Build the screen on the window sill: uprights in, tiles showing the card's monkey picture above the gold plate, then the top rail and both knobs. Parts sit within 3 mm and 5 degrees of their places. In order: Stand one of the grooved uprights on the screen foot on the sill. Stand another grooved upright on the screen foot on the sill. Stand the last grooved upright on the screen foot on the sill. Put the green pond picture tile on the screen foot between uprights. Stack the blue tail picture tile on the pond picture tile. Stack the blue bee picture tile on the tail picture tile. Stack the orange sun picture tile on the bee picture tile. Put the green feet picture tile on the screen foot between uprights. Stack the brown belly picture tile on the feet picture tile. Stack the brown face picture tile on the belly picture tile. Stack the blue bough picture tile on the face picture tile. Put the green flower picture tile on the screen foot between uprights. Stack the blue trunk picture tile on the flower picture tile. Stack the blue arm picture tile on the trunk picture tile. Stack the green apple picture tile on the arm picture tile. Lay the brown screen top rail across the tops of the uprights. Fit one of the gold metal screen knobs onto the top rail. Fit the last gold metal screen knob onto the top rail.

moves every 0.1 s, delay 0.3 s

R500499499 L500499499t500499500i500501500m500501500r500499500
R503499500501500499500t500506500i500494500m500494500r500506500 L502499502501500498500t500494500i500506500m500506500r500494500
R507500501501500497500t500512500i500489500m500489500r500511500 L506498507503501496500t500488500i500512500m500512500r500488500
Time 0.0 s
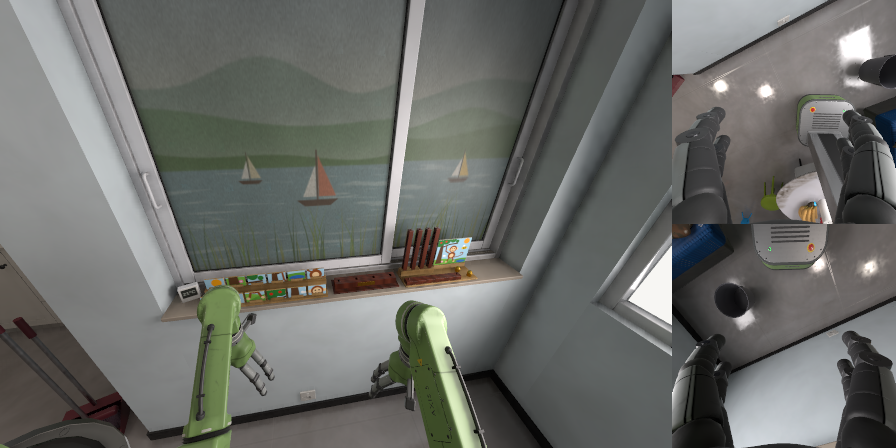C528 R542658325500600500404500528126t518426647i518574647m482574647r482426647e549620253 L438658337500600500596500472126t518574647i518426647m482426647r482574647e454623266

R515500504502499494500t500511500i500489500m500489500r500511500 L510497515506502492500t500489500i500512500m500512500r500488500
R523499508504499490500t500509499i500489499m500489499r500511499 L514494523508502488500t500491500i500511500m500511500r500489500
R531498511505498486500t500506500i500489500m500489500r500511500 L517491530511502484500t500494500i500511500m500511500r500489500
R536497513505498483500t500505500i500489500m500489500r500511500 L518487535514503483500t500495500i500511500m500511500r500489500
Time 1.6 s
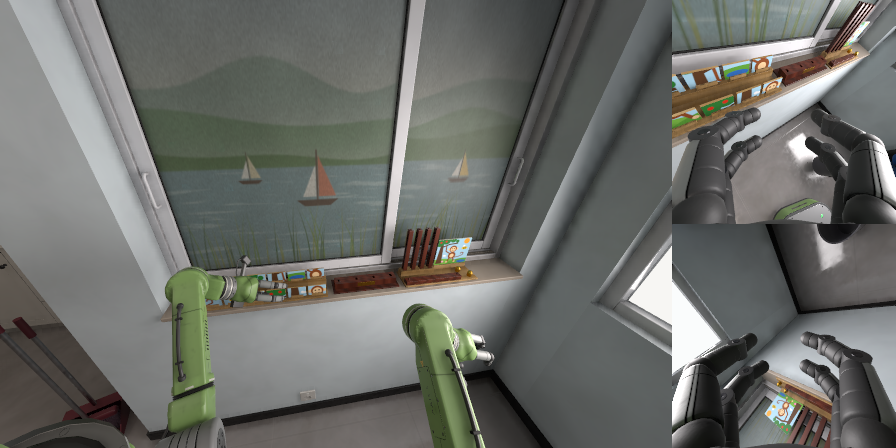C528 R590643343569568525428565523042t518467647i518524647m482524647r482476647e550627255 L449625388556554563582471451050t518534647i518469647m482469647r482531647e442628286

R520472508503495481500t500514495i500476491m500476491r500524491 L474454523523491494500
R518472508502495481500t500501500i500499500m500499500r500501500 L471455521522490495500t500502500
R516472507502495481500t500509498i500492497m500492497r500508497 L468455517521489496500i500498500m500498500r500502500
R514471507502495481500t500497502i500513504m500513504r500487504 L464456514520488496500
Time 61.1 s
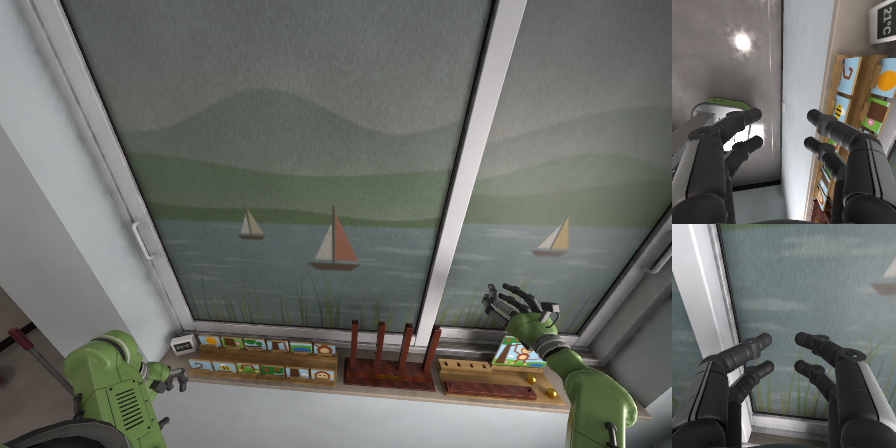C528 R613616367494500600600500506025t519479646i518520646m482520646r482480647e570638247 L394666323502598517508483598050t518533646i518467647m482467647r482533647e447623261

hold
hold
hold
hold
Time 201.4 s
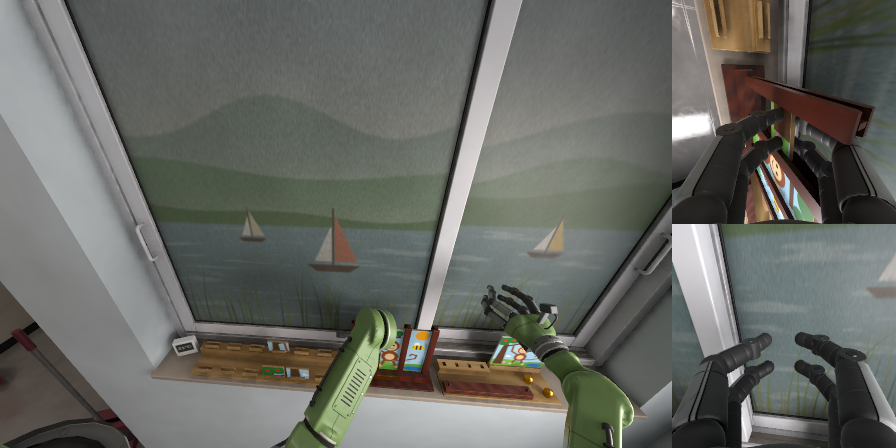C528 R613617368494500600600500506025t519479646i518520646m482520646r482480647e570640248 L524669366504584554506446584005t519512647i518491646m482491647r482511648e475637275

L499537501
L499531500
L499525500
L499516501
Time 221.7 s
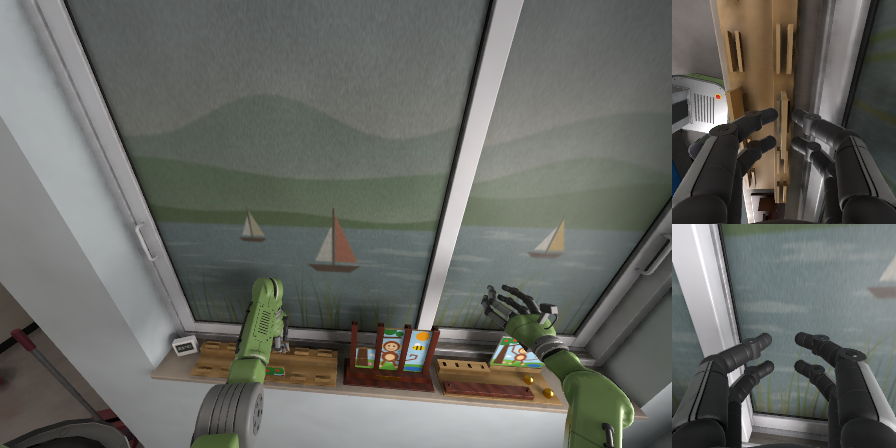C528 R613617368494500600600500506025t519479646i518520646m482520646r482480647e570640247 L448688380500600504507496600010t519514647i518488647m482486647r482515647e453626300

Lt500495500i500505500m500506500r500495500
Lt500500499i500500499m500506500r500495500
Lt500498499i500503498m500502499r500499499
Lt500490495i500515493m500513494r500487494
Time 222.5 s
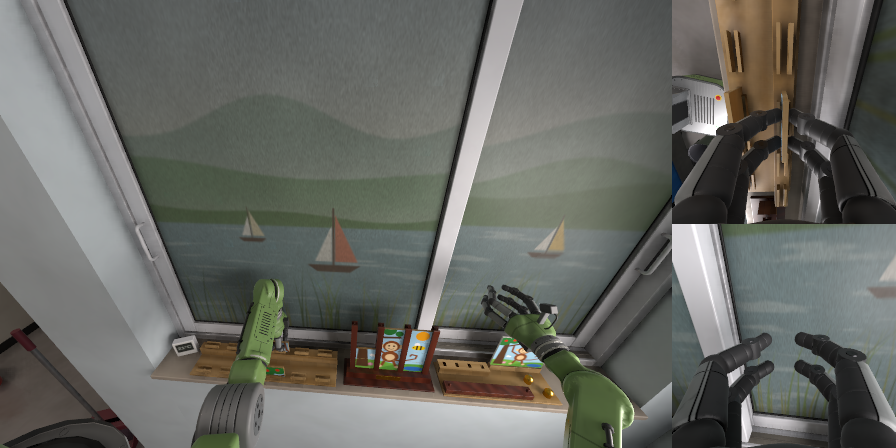C528 R613617368494500600600500506025t519479646i518520646m482520646r482480647e570640247 L448688380500600504507496600001t519509646i518492646m482492646r482509646e453626300

L500470498t500478488
L503463497
L508460495
L516459492501500500500
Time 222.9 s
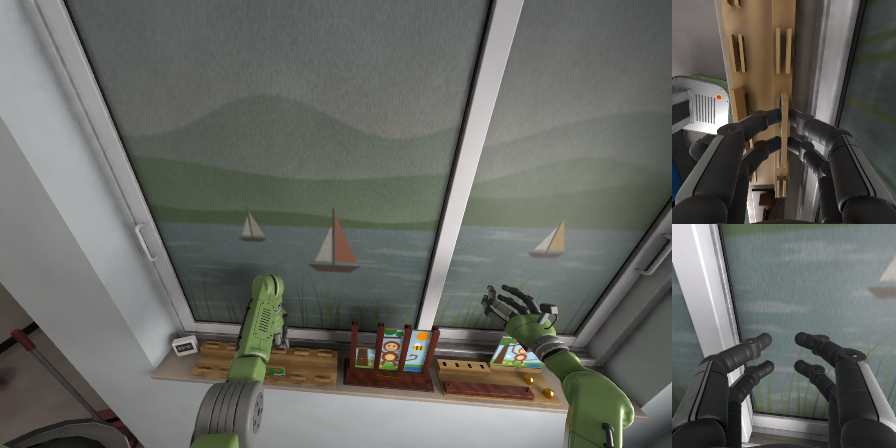C528 R613617368494500600600500506025t519479646i518520646m482520646r482480647e570640247 L449680380500600504507496600000t519508646i518492646m482493646r482508646e454623300

L525461488e509483492
L533464485501500499500e512484489
L538465483502500499500
L540467481502500500500
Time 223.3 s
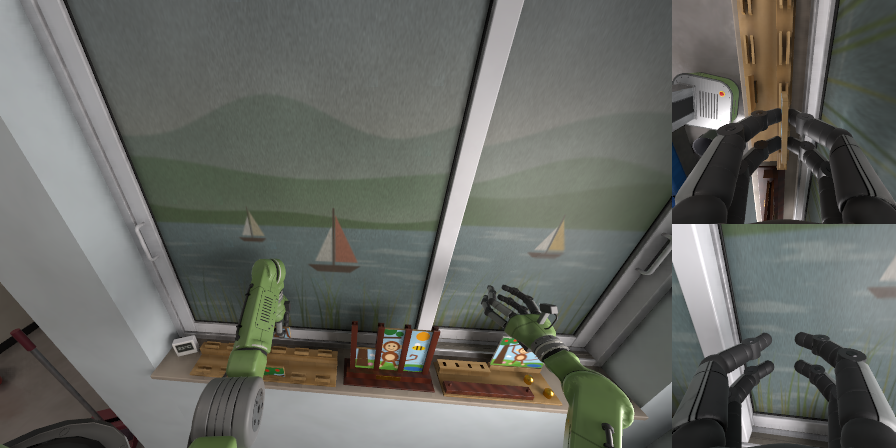C528 R613617368494500600600500506025t519479646i518520646m482520646r482480647e570640247 L455664377500600506507494600000t519508646i518492646m482493646r482508646e456617298

L541466481502500500500
L541467482502500499500e515490493
L541468483e515492495
L541473485501500499500e516492499
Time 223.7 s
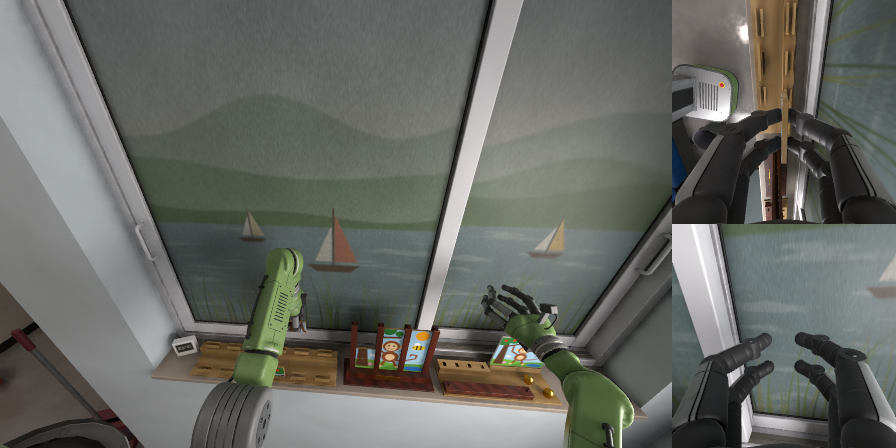C528 R613617368494500600600500506025t519479646i518520646m482520646r482480647e570640248 L471650371500600509507491599000t519508646i518492646m482493646r482508646e462612292

L541477487500500499500e516490501
L540484491499501498500
L540490494497501497500
L540495496496500496500
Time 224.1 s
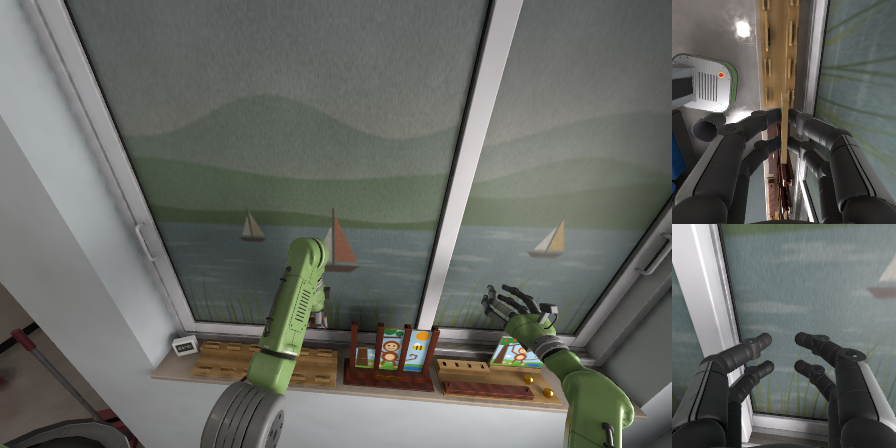C528 R613617368494500600600500506025t519479646i518520646m482520646r482480647e570640248 L491637364501599511507489599000t519508646i518492646m482493646r482508646e468609290

L540497497497500496500
L539498498497500496500e517491510
L539498497497500496500e516487509
L535497497497500497500e515488509
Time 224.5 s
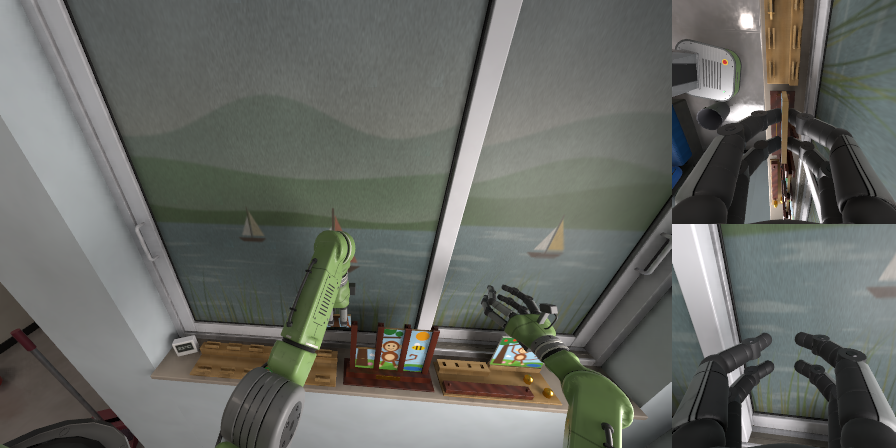C528 R613618368495500600600500505025t519479646i518520646m482520646r482480647e570640247 L508635363506600506507493599000t519508646i518492646m482493646r482508646e475605294

L528498498498500497500e513492508
L519498499
L511499498499500498500
L504499498
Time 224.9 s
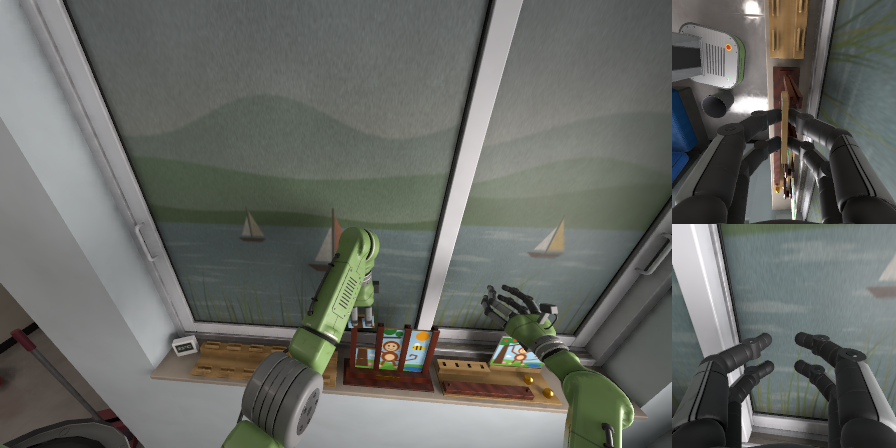C528 R613617368495500600600500505025t519479646i518520646m482520646r482480647e570640247 L522635363509600502507497600000t519508646i518492646m482493646r482508646e481600297

L500499499
hold
hold
hold
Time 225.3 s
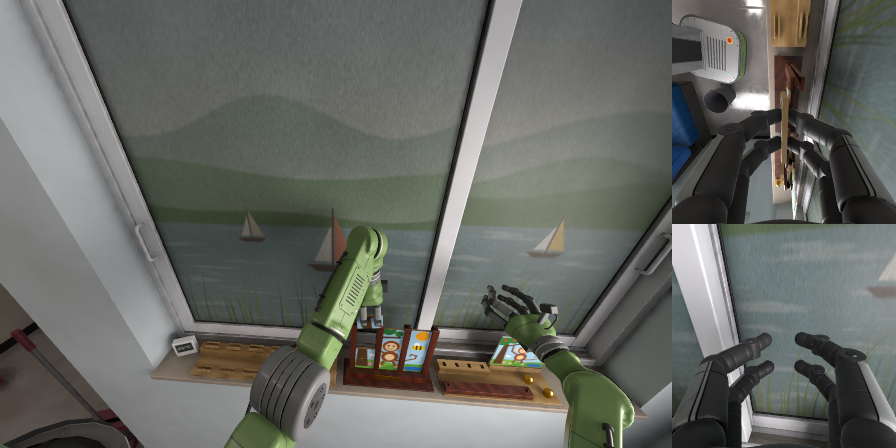C528 R613617368494500600600500506025t519479646i518520646m482520646r482480647e570640247 L524635362510599501507498600000t519508646i518492646m482493646r482508646e483600298

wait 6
L498499499
hold
hold
hold
L498499500
L498500501
L498500503501501501500
L499500504
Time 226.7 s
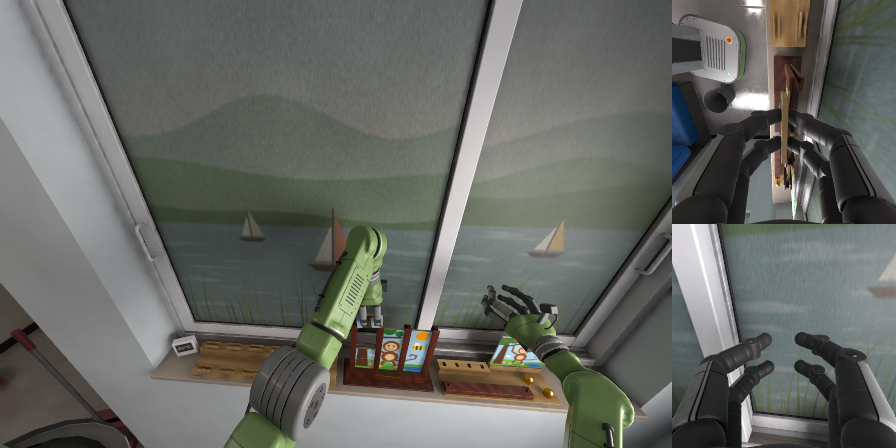C528 R613617368494500600600500506025t519479646i518520646m482520646r482480647e570640247 L524635362510599501507498600000t519508646i518492646m482493646r482508646e482600298

L499499504
L499499504
L499500504
L499502503501500500500
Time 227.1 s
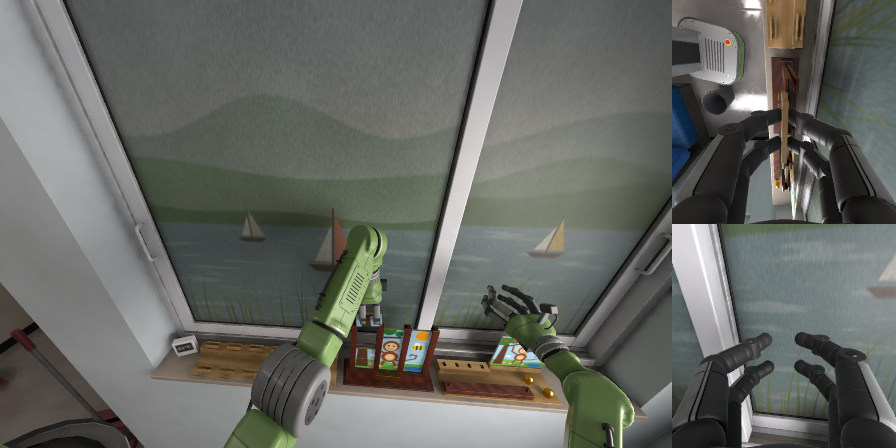C528 R613617368494500600600500506025t519479646i518520646m482520646r482480647e570640247 L524635364509600502508497600000t519508646i518492646m482493646r482508646e483599300

L498502502
L498503500
L497503499t500478487i500531481
L495503499
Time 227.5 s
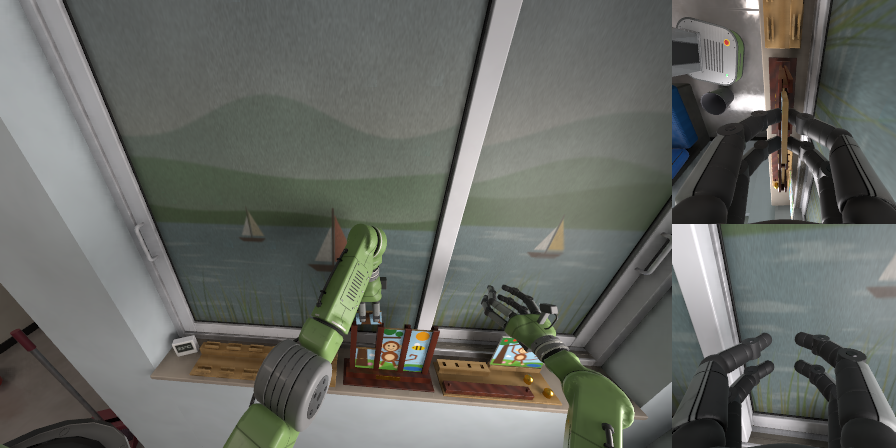C528 R613617368494500600600500506025t519479646i518520646m482520646r482480647e570640247 L524635366509600503508497600000t519508646i518492646m482493646r482508646e483600301

L495502499500500501500
L497502499500500503500
L500503498500500504500
L502504498501500505500
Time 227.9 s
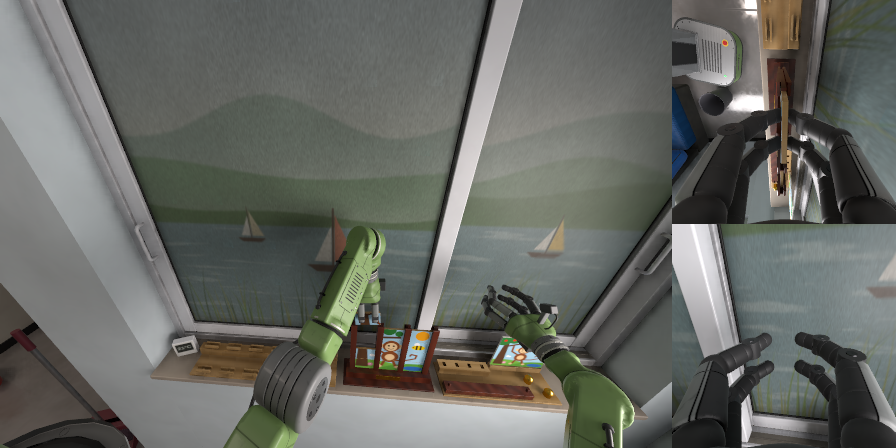C528 R613617368494500600600500506025t519479646i518520646m482520646r482480647e570640247 L523637367509600503508496600000t519508646i518492646m482493646r482508646e483601301

L502504499501500505500
L502504499500500504500
L501504499500500503500
L500504499
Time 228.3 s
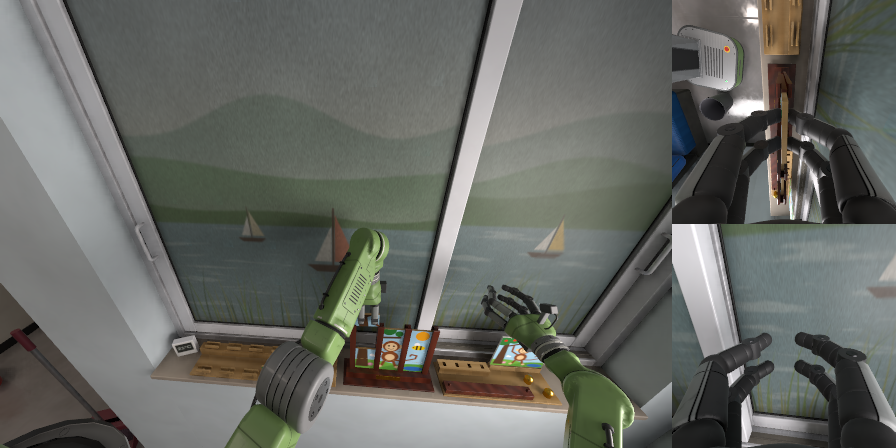C528 R613617368494500600600500506025t519479646i518520646m482520646r482480647e570640247 L523639366502600503508497600000t519508646i518492646m482493646r482508646e485600301

L499503499501500501500
hold
hold
hold
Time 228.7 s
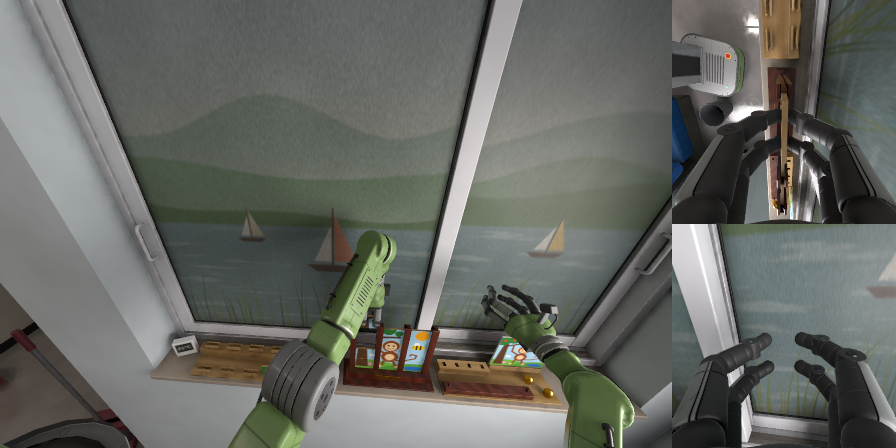C528 R613617368494500600600500506025t519479646i518520646m482520646r482480647e570640247 L524641366499600503508497600000t519508646i518492646m482493646r482508646e486600301

L499504499t500483491i500524488m500523487r500477488
L499511499t500486493i500519491m500518490r500482491
L499522498t500489495i500515494m500515493r500486494
L499529499500500499500t500491496i500513495m500512494r500488495
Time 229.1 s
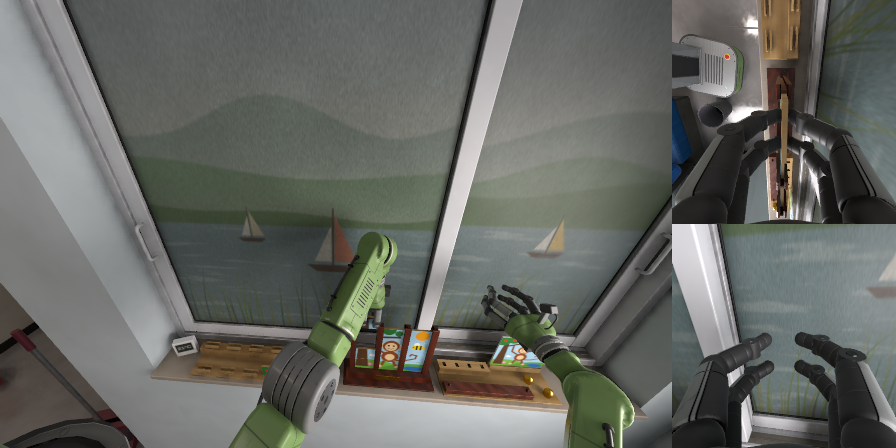C528 R613617368494500600600500506025t519479646i518520646m482520646r482480647e570640247 L524641367499600504508496600000t519508646i518492646m482493646r482508646e486601301

L499534499t500492497i500511496m500510496r500491496
L499534499500499499500t500493497i500510496m500509496r500492496
L499531498t500494497i500509497m500508497r500493497
L499525498i500508497m500507497r500493497
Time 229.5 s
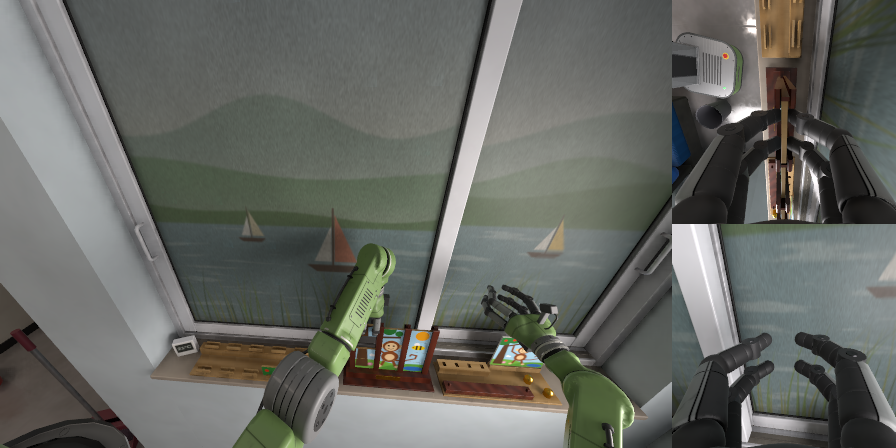C528 R613617368494500600600500506025t519479646i518520646m482520646r482480647e570640247 L524653367499600503508497600001t519508647i518491647m482492646r482509646e486609300

L499516499t500494498r500494498
L498508499i500507497m500506497
L498502499t500495498r500495498
Li500507498m500506498
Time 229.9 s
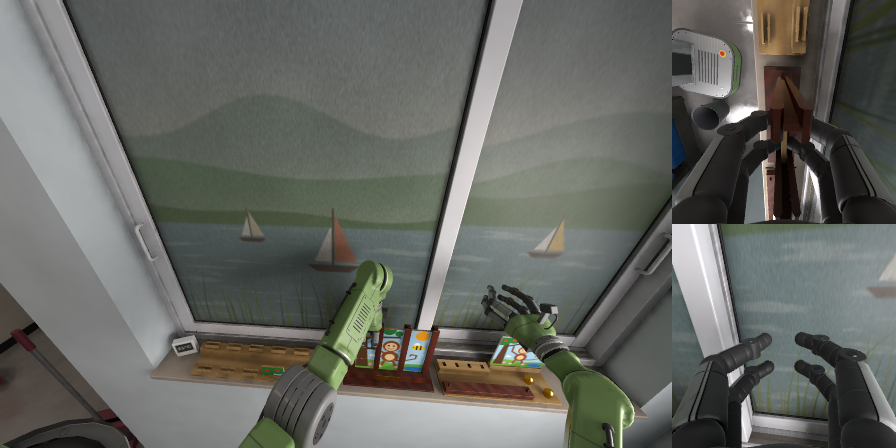C528 R613617368494500600600500506025t519479646i518520646m482520646r482480647e570640247 L524664366499600503507497600002t519509647i518491647m482491646r482509646e485616299

L499500499
L499500499500500499500
hold
hold
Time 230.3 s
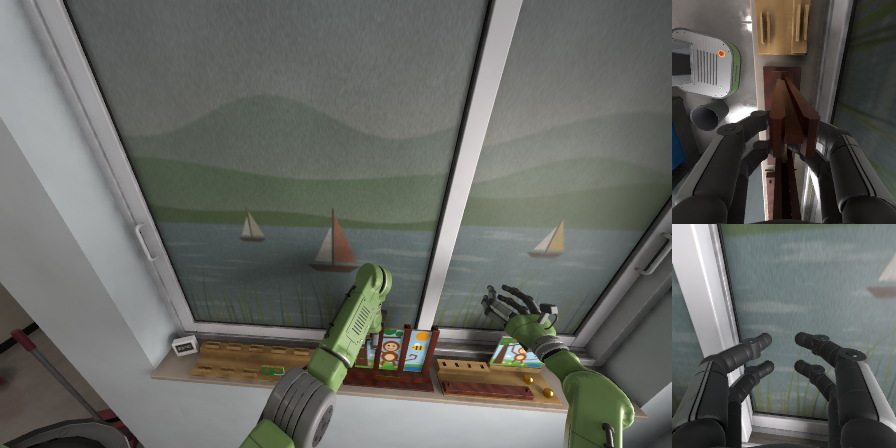C528 R613617368494500600600500506025t519479646i518520646m482520646r482480647e570640248 L524664366500600504507497600002t519509647i518491648m482491647r482510646e485616299

Lt500496498i500505498m500504498r500496498
L499498499t500499499i500502499m500501499r500499499
L499490499t500501500i500499500m500499500r500501500
L499481499t500501500i500499500m500499500r500501500
L499468500t500502500i500498500m500498500r500502500
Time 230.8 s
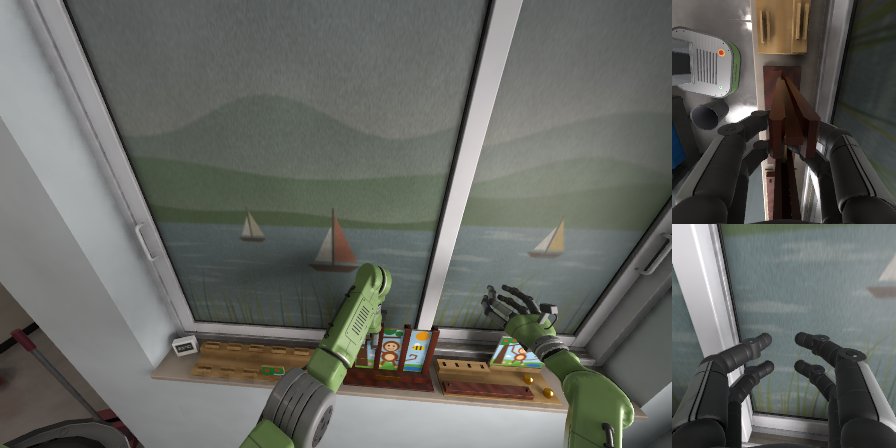C528 R613617368494500600600500506025t519479646i518520646m482520646r482480647e570640247 L524664366500600503507497600003t519510647i518491648m482491647r482510646e485616299

L497458500t500502500i500497500m500497500r500503500
L493455499t500505500i500493500m500494500r500506500
L486459499t500510500i500489499m500490500r500511500
L474469500501500500500t500511500i500489499m500489500r500511500
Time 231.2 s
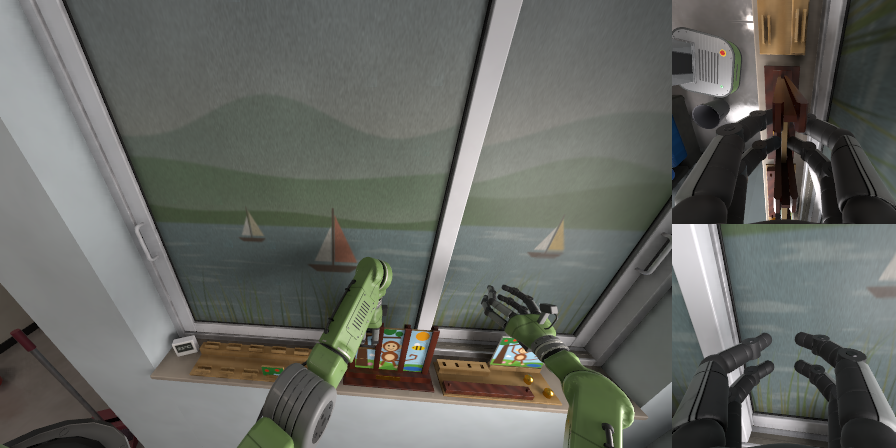C528 R613617368494500600600500506025t519479646i518520646m482520646r482480647e570640247 L524655366500600504507496600006t519511647i518489648m482489647r482512646e485610300

L463480501502500500500r500507500
L453493501502500500500
L448502501502500500500
L448511501
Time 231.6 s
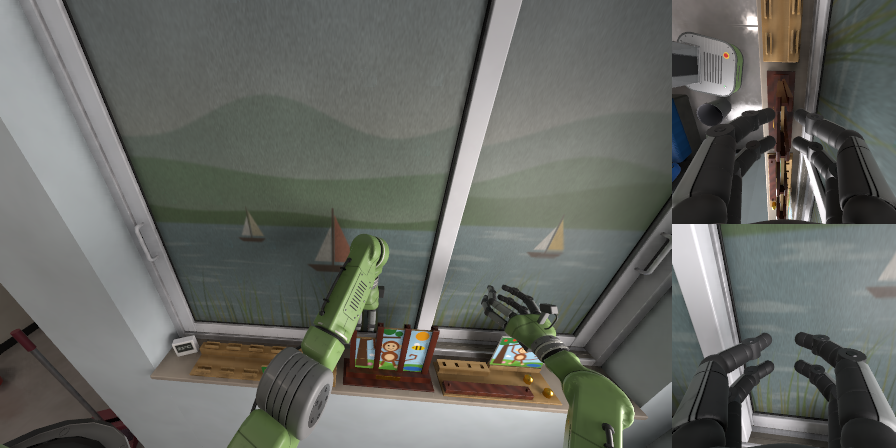C528 R613618368494500600600500506025t519479646i518520646m482520646r482480647e570640247 L514639367501600506507494600029t519523647i518478647m482478647r482523646e480602298

L451519500501500501500
L456528498e481517489
L459535496499500501500
L462538496
